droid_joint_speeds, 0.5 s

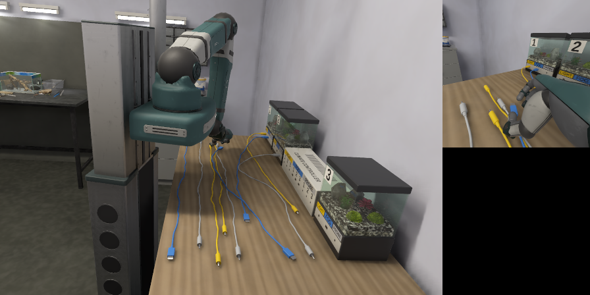R joints -77 63 129 -68 46, 130 468 30, -32 52 -79, 74 66 13, 18, tips 17 24 107, 17 70 108, 7 43 74. Torso joints 721. Base. Camera 278 -789 491, -10 93 -35, 99 14 8

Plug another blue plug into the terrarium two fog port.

[-0.05, -0.09, 0.00, 0.05, -1.15, 0.81, 0.000, 0.000, 0.000, 0.000, 0.000, 0.000, 0.000, 0.000, 0.000, 0.000, 0.000, 0.000, 0.000]
